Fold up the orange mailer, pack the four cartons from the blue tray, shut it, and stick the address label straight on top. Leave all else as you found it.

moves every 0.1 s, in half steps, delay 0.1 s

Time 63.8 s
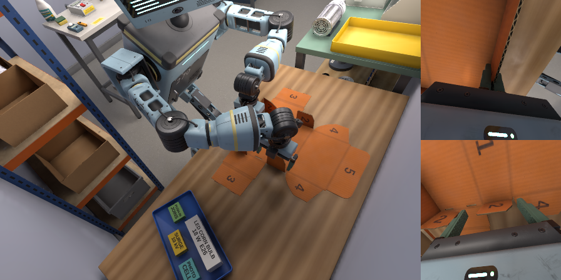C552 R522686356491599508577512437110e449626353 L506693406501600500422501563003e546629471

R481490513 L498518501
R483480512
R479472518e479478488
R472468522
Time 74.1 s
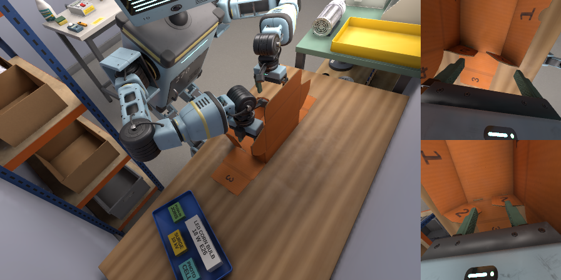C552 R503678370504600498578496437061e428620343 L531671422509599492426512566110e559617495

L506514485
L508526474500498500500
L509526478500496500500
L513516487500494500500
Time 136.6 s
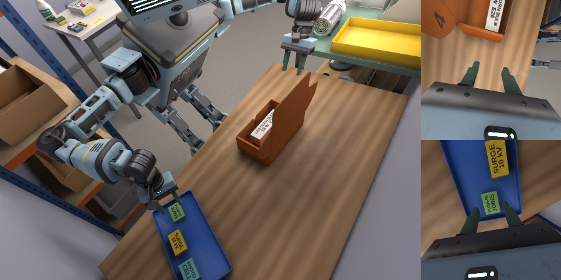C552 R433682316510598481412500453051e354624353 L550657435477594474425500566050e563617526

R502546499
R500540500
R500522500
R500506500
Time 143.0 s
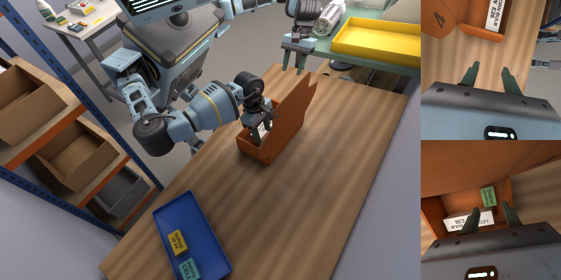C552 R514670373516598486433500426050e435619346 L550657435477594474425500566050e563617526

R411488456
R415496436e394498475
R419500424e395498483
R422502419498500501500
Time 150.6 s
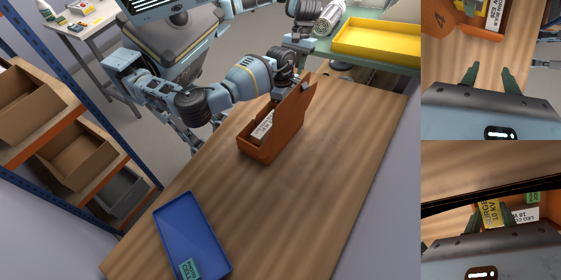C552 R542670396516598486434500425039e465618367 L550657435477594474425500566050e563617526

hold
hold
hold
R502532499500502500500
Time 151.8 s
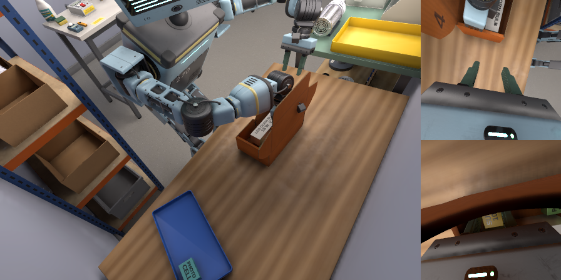C552 R543694395516598486432500426042e465631368 L550657435477594474425500566050e563617526

R500506500
hold
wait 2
R500450500
R498400501
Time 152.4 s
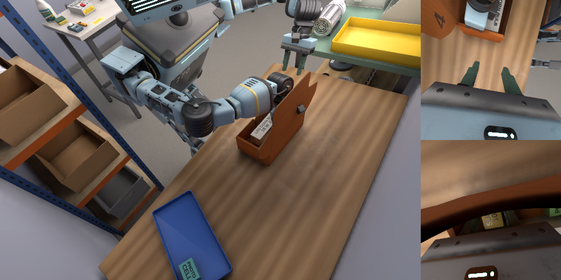C552 R542694395515598486432500426048e465630368 L550657435477594474425500566050e563617526

R487388505e492440488
R468408507500500500505e486446484
R444430504e471460470
R423454497e450476454
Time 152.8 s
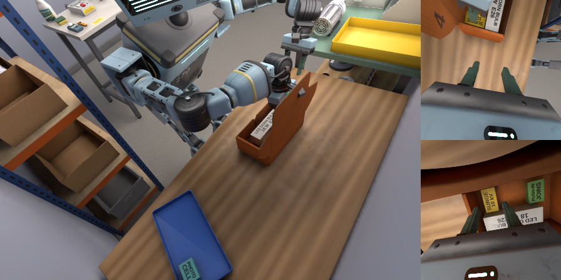C552 R539673396516598486432500426053e463620365 L550657435477594474425500566050e563617526

R411478475e437488446
R410490448e422494440
R412498429e409504438
R413502420e403506445
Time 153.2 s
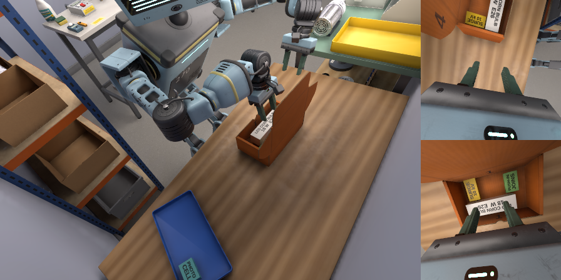C552 R521666391516598485432500426053e449616353 L550657435477594474425500566050e563617526

R416502415e396504451
R416502415e393506459
R416502417e392506467
R418498416e390504476
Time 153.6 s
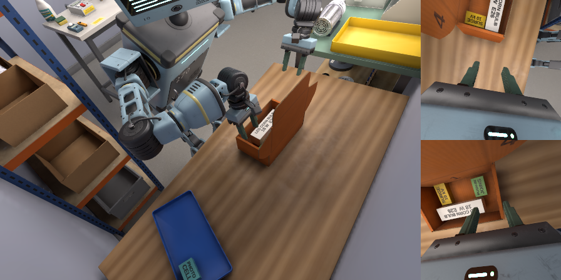C552 R500667370516598486432501426053e420618341 L550657435477594474425500566050e563617526

R418500414e394506486
R420502413e392508493
R420502413e399510501
R423502412e405506507
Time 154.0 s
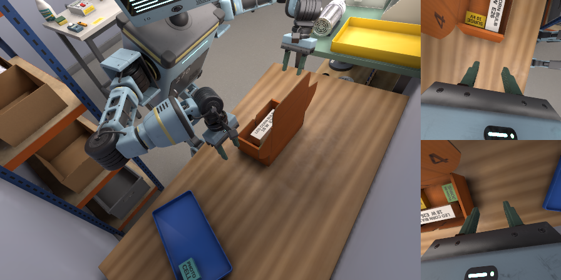C552 R482667351516598486432501426053e395620339 L550657435477594474425500566050e563617526

R430504408498504501500
R439506402498508501500
R450512397501512502500 L500502500
R459514392500514500500
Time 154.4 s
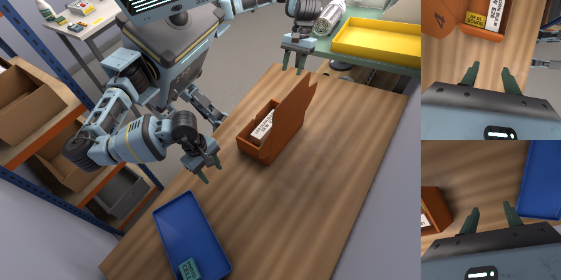C552 R468668330515598485429500429053e381622341 L550657435477594474425500566050e563617526

R464516390500516500500
R464516390500516500500
R464516388498516501500e500500500
R464516388498516501500e513494495
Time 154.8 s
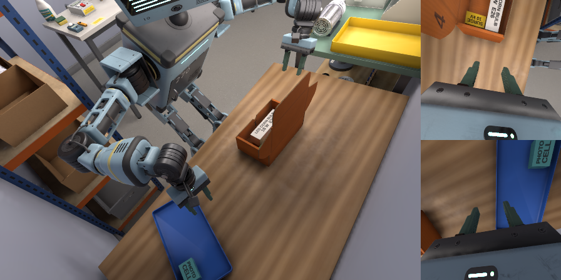C552 R460671309514598485423501437053e379623342 L550657435477594474425500566050e563617526

R466516387498516501500
R467516391498516501500
R468514399500516500500
R472512412499514498500
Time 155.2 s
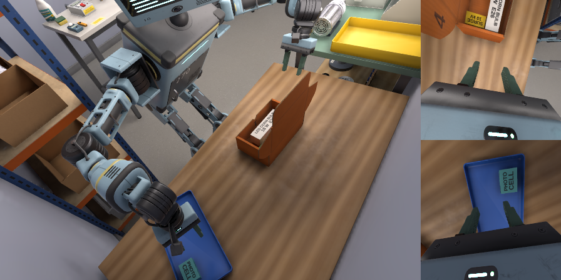C552 R452675284511598483416500446053e383623340 L550657435477594474425500566050e563617526

R483510438497508499500
R493504467498504501500
R500500487
R501500497
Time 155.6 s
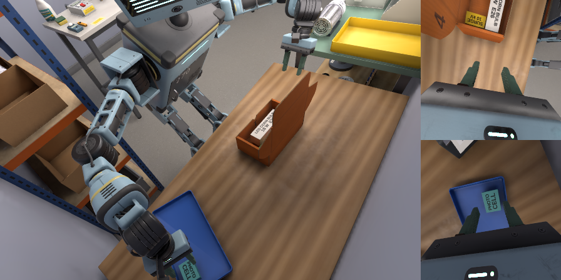C552 R447677270510598482412500452053e391624339 L550657435477594474425500566050e563617526

hold
hold
hold
R504528499
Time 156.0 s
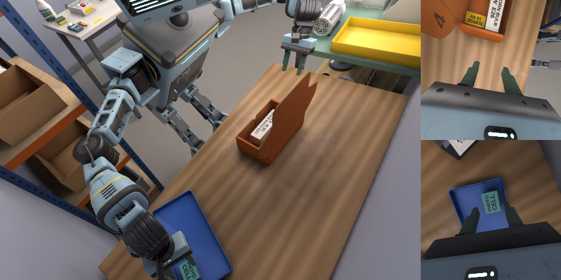C552 R447677270510598482412500452053e391624339 L550657435477594474425500566050e563617526

R505554496
R503560497
R502550499
R500544500
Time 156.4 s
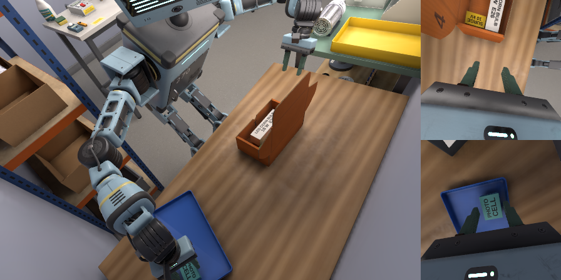C552 R448688269510598482412500452053e393628339 L550657435477594474425500566050e563617526

R500536500
R500522500
hold
hold
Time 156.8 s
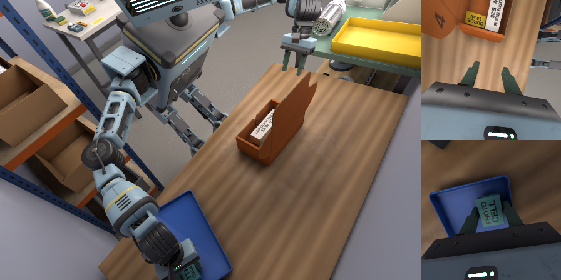C552 R448694269510598482412500452053e393630339 L550657435477594474425500566050e563617526

R500498500500500500497
hold
R500500500500500500497
Re502492499
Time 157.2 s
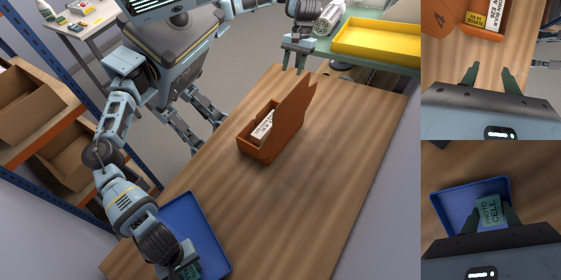C552 R448694269510598482412500452048e393630339 L550657435477594474425500566050e563617526

R500500500500500500497
hold
R500502500500500500497
hold
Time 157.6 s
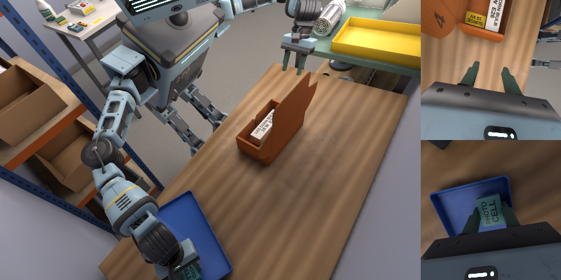C552 R448693269510598482412500452044e393629339 L550657435477594474425500566050e563617526

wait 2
R501462504
R503426509
R510422528500496500500
R516442554500492500500
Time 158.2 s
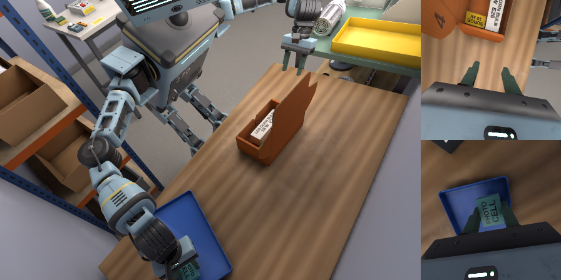C552 R448683271510598482412500452044e390626339 L550657435477594474425500566050e563617526

R525462578500488500500
R531476597500486500500
R535482608500486500500e463490509
R536486610500486500500e473492507
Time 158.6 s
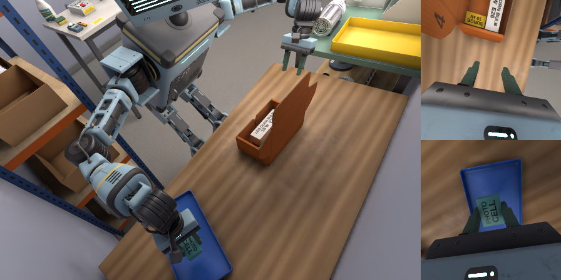C552 R454676289512598482417500444044e381623341 L550657435477594474425500566050e563617526

R536486610502484499500e484492503
R536486610503484501500
R536486610501484502500
R538486612500484500500
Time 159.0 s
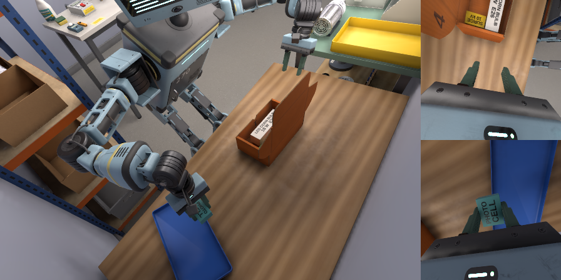C552 R462672314514598483424500435044e379622342 L550657435477594474425500566050e563617526

R539488609502486499500
R545488605502488499500
R556492601502490499500
R567496596502494499500e576490489
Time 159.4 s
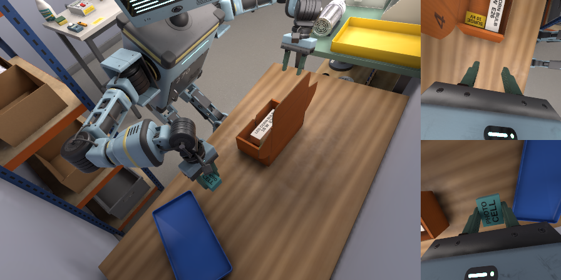C552 R471669337515598485431500428044e387622340 L550657435477594474425500566050e563617526

R573500589e592488492
R578500585e602492497
R583500582e604494502
R585498576e610494511
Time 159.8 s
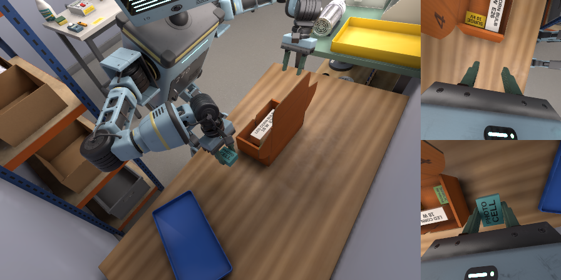C552 R488669357515598486432500427044e409620339 L550657435477594474425500566050e563617526

R591500568e613494521
R597504562
R602500556
R601502554
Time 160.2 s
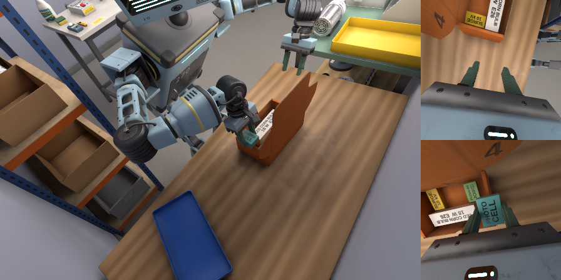C552 R506669370515598486432500427044e428619343 L550657435477594474425500566050e563617526

R593502549
R582502542e577496546
R557500529e555492536
R530498515
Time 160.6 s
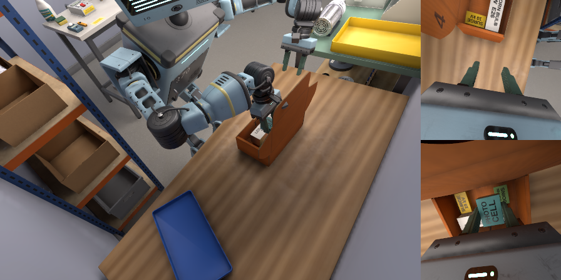C552 R526670381515598486432500427044e448619353 L550657435477594474425500566050e563617526

R512498504
hold
hold
hold
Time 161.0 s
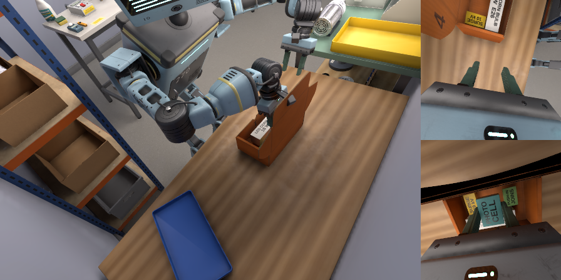C552 R530670383516598485432500427044e452619355 L550657435477594474425500566050e563617526

hold
R503522503
R506546504501498502500
R506564504
R503570501
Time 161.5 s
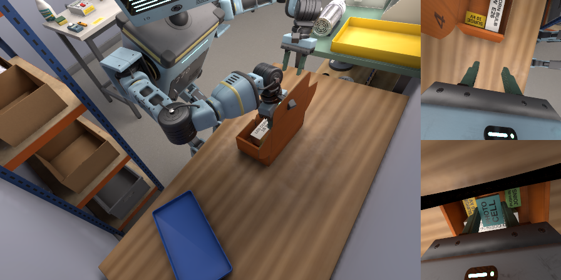C552 R531676384515598486433500426044e453622356 L550657435477594474425500566050e563617526

R500570500
R500562500e501526502
R500550500
R500534500500500500509
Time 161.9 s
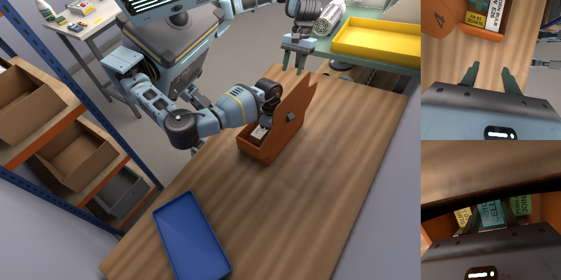C552 R531691384515598486433500426044e453629356 L550657435477594474425500566050e563617526

R500518500
hold
hold
hold
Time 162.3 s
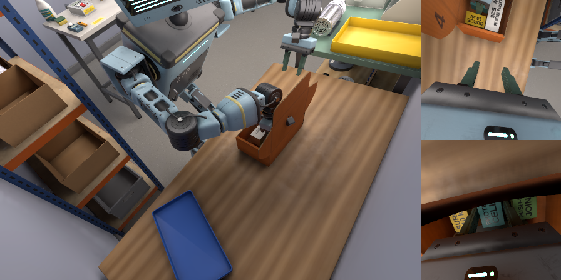C552 R531695384515598486433500426053e454632357 L550657435477594474425500566050e563617526

hold
R500448500
R498400501
R484390503499500498500e490440491
R468408507499500498503e480446486
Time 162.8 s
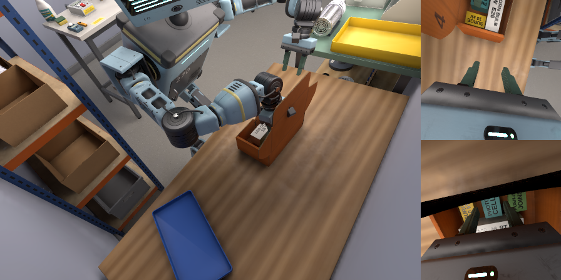C552 R531681384516598486433500426053e453627356 L550657435477594474425500566050e563617526

R449430505501494497500
R431454502501484496500
R432470487500468487500
R442482471500456481500
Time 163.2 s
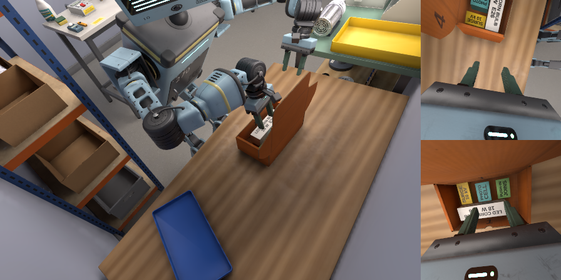C552 R519667385521597487440502420056e444618350 L550657435477594474425500566050e563617526

R450488460501446478500
R455488454502440476500
R458488451502438474500e376518473
R458488451500438475500e382516483 L500496494499500503480
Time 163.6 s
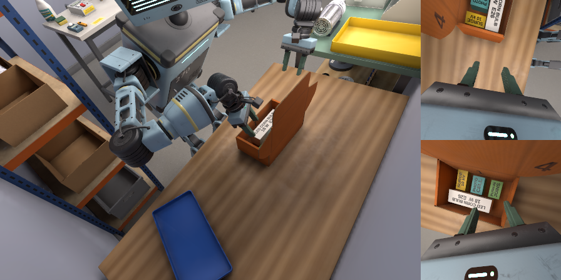C552 R507663374542591504485511402056e413622339 L550657435477594474425500566050e563617526

R458488453500440475500e394518494 L508478461491500510500
R459490455502440476500e405518501 L518458428481500517500
R461490454500442477500 L521450413476498521500
R462490456500442477500e443526507 L521450413476498521500
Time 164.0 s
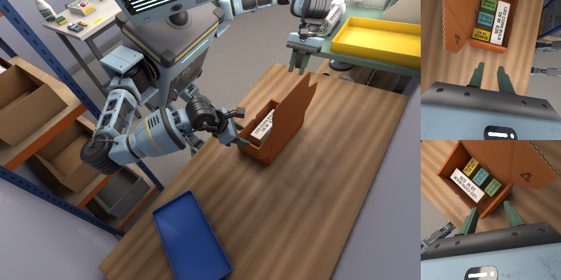C552 R498661364552582526531511405056e392626339 L553650422467587463425499566030e563617517

R464488455500442477500e456528507 L519452413476500521500
R464488451502442474500 L516456412476500521494
R485488444507452470500 L506478418479498518500
R511488435515464470500 L491506431485498512500
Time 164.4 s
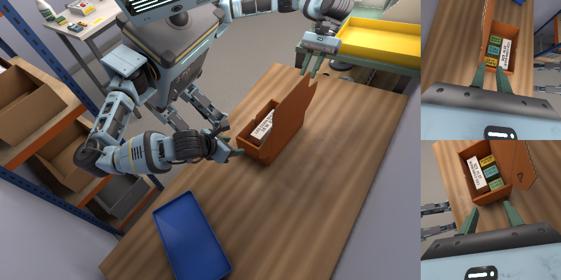C552 R491658353552570549567503426056e387631340 L556641403454573449425499566024e561620503

R537490430521478469500 L480528448
R558492427526492470500 L476536460e492516477
R570494432526498472500 L478534474500500500476e495510485
R580494445526500476500 L490516489
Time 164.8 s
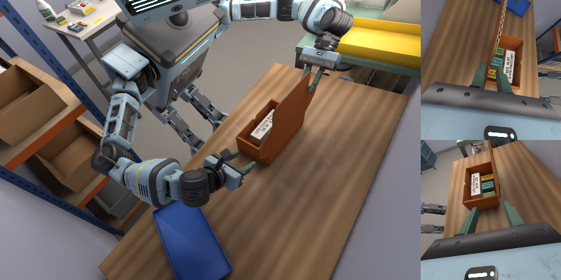C552 R500656339558550565574500433056e397636340 L551647394453570447425500566017e559623497

R589494476519502483500
R598496513511502490500
R576498535e554502511
R522500541e491502499
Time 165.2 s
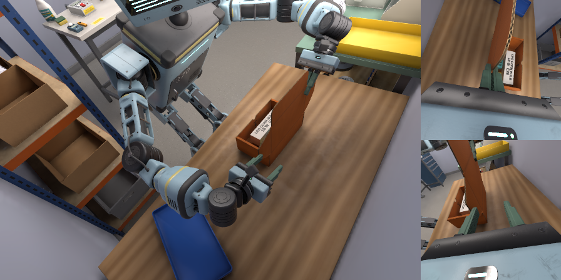C552 R519655337563534570574501433056e419641342 L551648393453570447425499566003e559624496

R479500537e449508492
R465500540e438510492
R473500545e447506495
R486500551e459502497
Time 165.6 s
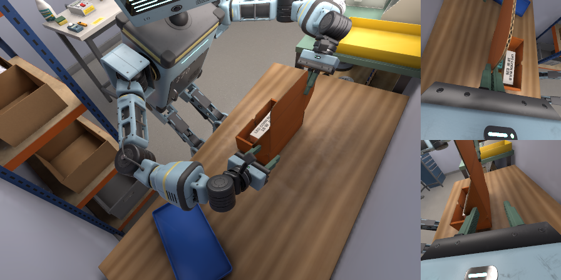C552 R516656345564534569574500432056e412642341 L551648394452570447426500567002e559624496

R500500555
R511500557
R523500554
R534500550
